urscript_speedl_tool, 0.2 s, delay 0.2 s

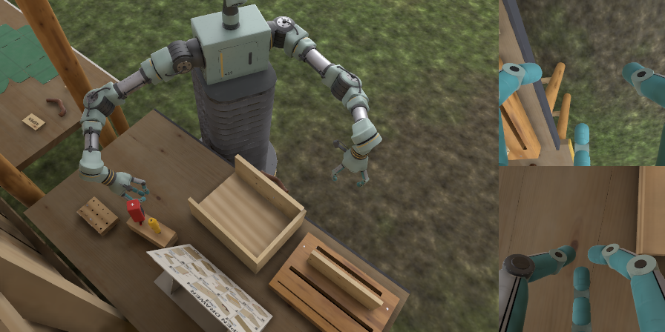R -404 1298 646, 61 79 -3, -71 53 -46, 16, tips 0 -16 147, 14 8 147, -14 8 147. L 399 1165 670, 1 100 -1, 27 1 96, 89, tips 0 53 147, 45 -26 146, -45 -26 147. Base. Camera 2141, 2 86 52, 100 -2 0

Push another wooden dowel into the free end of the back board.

speedl(in_tool([-0.063, 0.234, -0.083, -0.70, -0.43, -0.38]), a=5) # right
rq_move(226) # right
set_thumb([0.000, 0.000, 0.000]) # right
set_index([0.000, 0.000, 0.000]) # right
set_middle([0.000, 0.000, 0.000]) # right
speedl(in_tool([0.000, 0.000, 0.000, 0.00, 0.00, 0.00]), a=5) # left
rq_move(94) # left
set_thumb([0.000, 0.000, 0.000]) # left
set_index([0.000, 0.000, 0.000]) # left
set_middle([0.000, 0.000, 0.000]) # left
set_base([0.000, 0.000, 0.00])
